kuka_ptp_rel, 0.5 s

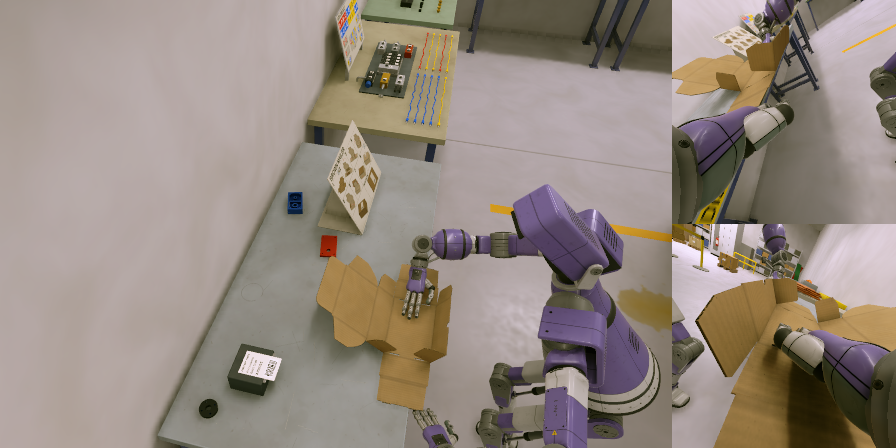R joints 69 26 -43 69 93 -82 -71, 481 -73 745, -21 19 -96, -6 98 21, 45, tips 56 91 68, 27 143 97, 4 158 96, -18 150 90. L joints 98 101 -121 107 154 -27 -110, 276 392 736, 5 -7 -100, -61 79 -8, 42, tips 60 -92 69, 27 -143 97, 4 -155 101, -18 -146 96. Torso joints 386. Base. Camera 327 1020 2202, 30 -64 -71, -90 -44 2

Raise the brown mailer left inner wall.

R: PTP_REL {A1 0.02, A2 -0.02, A3 -0.01, A4 -0.05, A5 0.00, A6 0.00, A7 -0.01}
R: GRIP(29.7)
R: SET_thumb({thumb_x -2.0, thumb_y -0.1, thumb_z 0.0})
R: SET_index({index_x -1.2, index_y -0.8, index_z 0.5})
R: SET_middle({middle_x -0.7, middle_y 0.1, middle_z 0.4})
L: PTP_REL {A1 -0.19, A2 -0.31, A3 0.34, A4 0.24, A5 -0.41, A6 0.38, A7 0.71}
L: GRIP(44.7)
L: SET_middle({middle_x 0.9, middle_y -4.3, middle_z -7.0})
